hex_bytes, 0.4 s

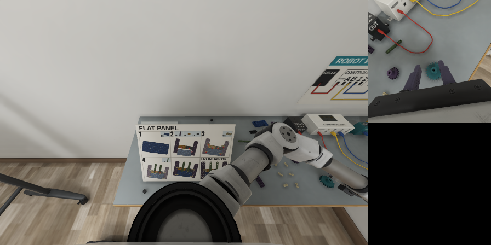R 700 610 197, 46 73 50, 73 1 -69, 42. Base. Camera 685, 0 76 65, 100 0 0

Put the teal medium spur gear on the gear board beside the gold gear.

76E8349308008008009E5800800800
